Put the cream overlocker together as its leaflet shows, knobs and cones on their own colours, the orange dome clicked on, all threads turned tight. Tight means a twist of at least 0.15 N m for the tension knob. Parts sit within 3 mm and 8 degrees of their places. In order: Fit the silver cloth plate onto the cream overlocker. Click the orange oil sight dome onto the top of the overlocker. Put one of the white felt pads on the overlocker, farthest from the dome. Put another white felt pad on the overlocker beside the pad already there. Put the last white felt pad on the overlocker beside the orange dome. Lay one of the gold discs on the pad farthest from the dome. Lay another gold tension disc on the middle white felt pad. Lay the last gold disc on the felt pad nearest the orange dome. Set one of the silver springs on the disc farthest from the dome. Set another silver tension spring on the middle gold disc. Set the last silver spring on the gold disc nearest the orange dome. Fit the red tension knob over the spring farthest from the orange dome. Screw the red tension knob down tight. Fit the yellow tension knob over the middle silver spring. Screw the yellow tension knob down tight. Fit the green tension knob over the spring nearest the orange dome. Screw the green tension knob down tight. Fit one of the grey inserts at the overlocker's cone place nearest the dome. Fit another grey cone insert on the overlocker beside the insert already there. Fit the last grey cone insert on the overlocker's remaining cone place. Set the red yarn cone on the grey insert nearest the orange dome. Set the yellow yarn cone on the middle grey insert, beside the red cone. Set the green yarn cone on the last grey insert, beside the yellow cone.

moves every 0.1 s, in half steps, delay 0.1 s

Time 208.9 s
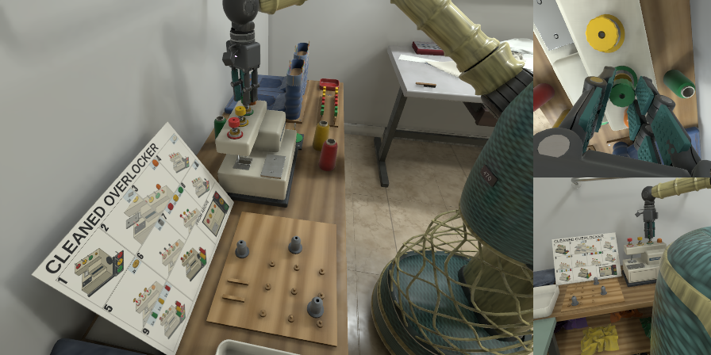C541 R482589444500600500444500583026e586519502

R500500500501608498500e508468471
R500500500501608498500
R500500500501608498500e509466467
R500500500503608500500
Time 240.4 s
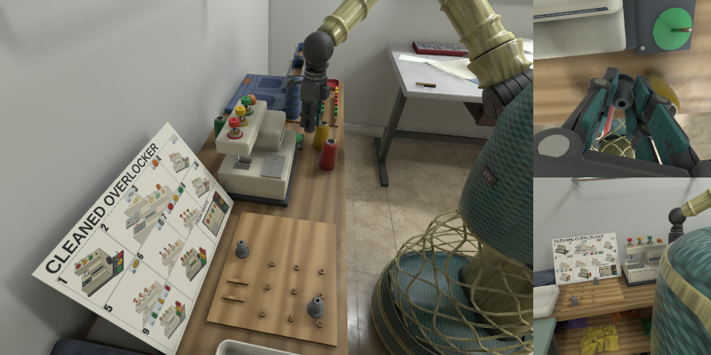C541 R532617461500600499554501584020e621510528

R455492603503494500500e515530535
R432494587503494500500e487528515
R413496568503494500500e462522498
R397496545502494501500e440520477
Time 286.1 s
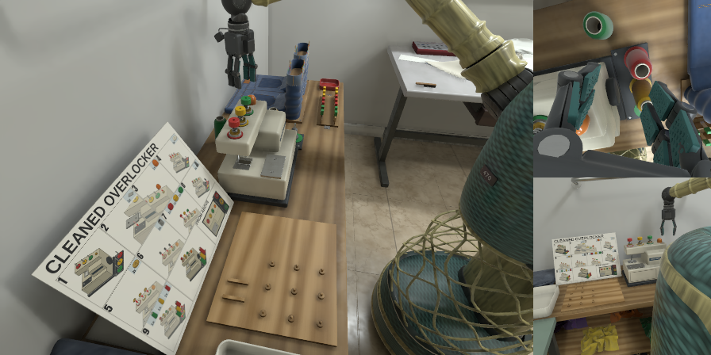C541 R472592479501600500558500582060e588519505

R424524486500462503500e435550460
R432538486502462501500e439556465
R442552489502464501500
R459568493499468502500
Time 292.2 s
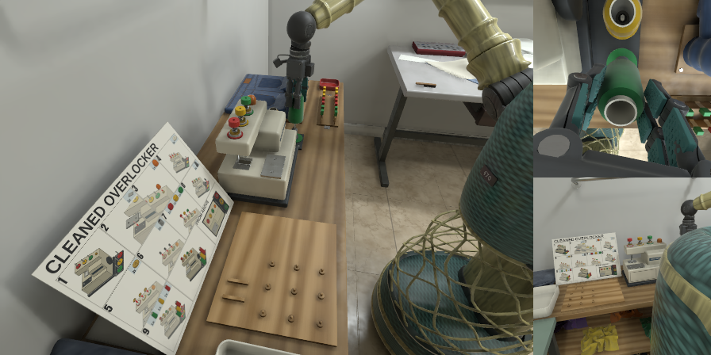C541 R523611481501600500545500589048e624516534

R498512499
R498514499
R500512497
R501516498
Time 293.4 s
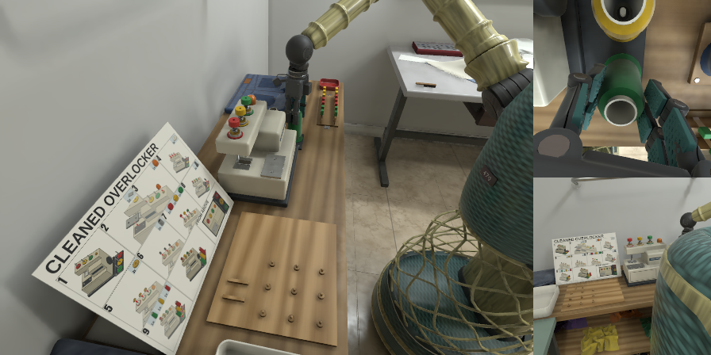C541 R523628481501600500545500589048e618520534

hold
hold
hold
R501500498500500500510
R501500498500500500509
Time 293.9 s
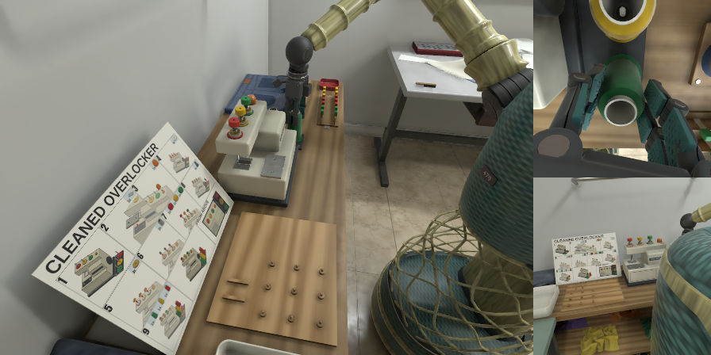C541 R523628481501600500545500589048e618520534

hold
hold
R500488500
R500468500e512494504
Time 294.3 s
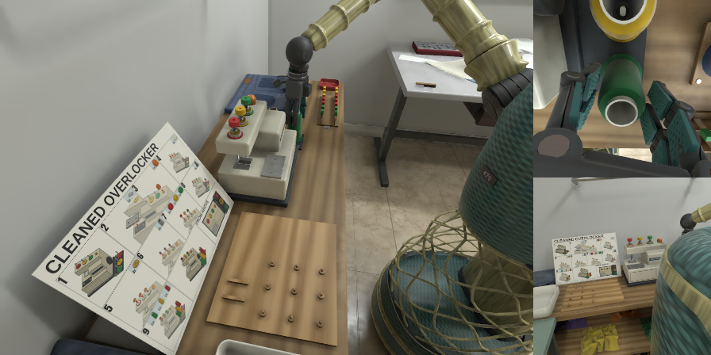C541 R523627481501600500545500589057e618520534

R501450498e519488504
R504438498e523484502
R519436494e534480504
R547438489e552478512
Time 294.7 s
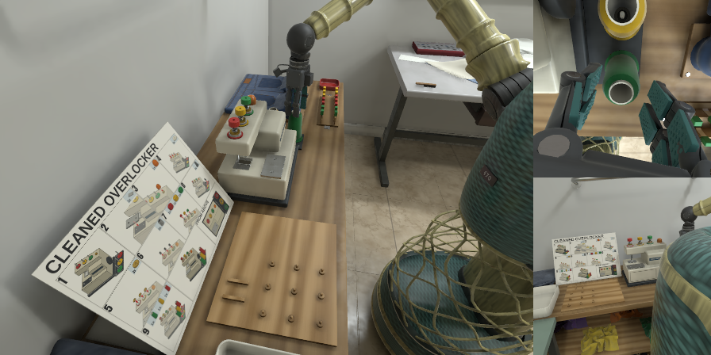C541 R524615481500600500545500589057e624517535

R572444485e568480518
R586446482e576484521
R580456483e568490521
R558468487e548494514
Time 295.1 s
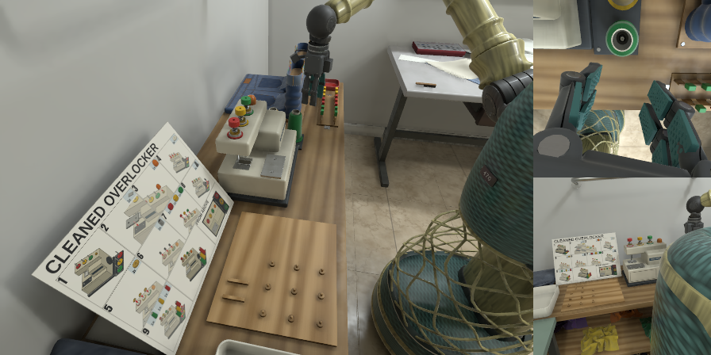C541 R541604478500600500545500589057e639514539

R533482491
R513494495
hold
hold
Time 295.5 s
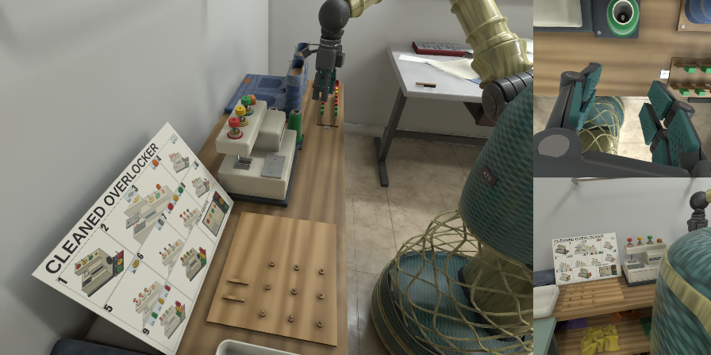C541 R545602477500600500545500589057e642513540

R500500500
hold
hold
hold
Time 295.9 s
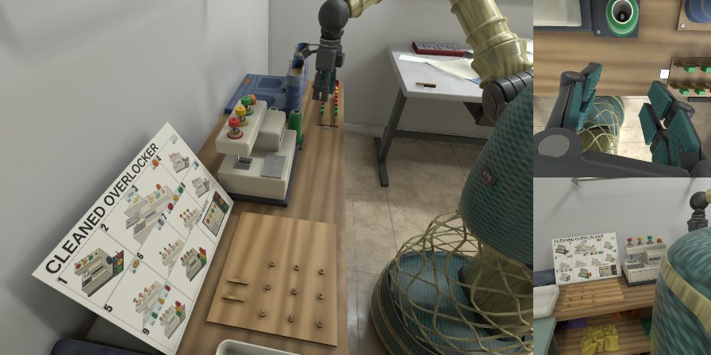C541 R545602477501600500545500589057e642513540

hold
hold
hold
hold
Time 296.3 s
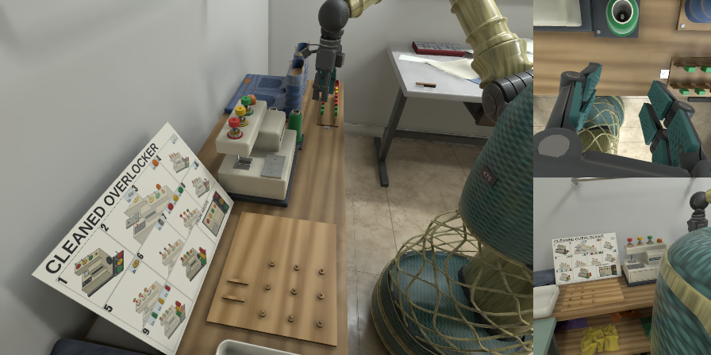C541 R545602477501600500545500589057e642513540

done
